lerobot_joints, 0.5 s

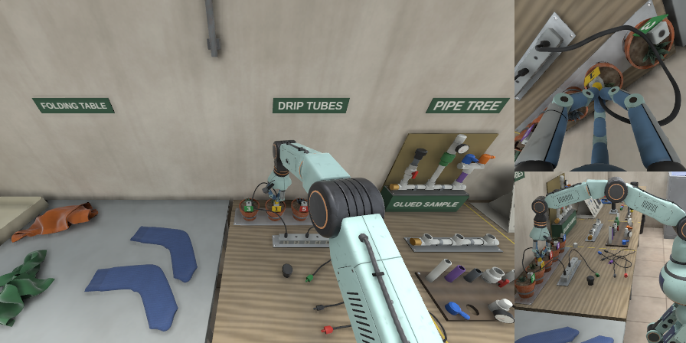R joints -10 50 50 0 65 -9, 676 123 980, 13 4 -99, 94 31 14, 3, tips 0 -11 147, 7 3 146, -8 4 147. Torso joints 282. Base. Camera 59 209 1551, 82 0 -57, 0 -100 0
{"j1.pos": -9.8, "j2.pos": 50.3, "j3.pos": 50.0, "j4.pos": 0.0, "j5.pos": 64.7, "j6.pos": -8.8, "grip.pos": 2, "thumb_x.pos": 0.0, "thumb_y.pos": -10.6, "thumb_z.pos": 147.1, "index_x.pos": 7.5, "index_y.pos": 3.3, "index_z.pos": 146.3, "middle_x.pos": -8.4, "middle_y.pos": 4.0, "middle_z.pos": 147.1, "t1.pos": 282.5, "forward.pos": 0.0, "left.pos": 0.0, "turn_left.pos": 0.0}

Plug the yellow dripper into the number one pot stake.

{"j1.pos": -9.5, "j2.pos": 50.2, "j3.pos": 51.7, "j4.pos": 0.2, "j5.pos": 63.1, "j6.pos": -9.1, "grip.pos": 0, "thumb_x.pos": 0.0, "thumb_y.pos": -4.4, "thumb_z.pos": 144.3, "index_x.pos": 0.4, "index_y.pos": -0.3, "index_z.pos": 142.6, "middle_x.pos": 0.8, "middle_y.pos": -0.8, "middle_z.pos": 142.4, "t1.pos": 282.1, "forward.pos": 0.1, "left.pos": 0.0, "turn_left.pos": 0.0}
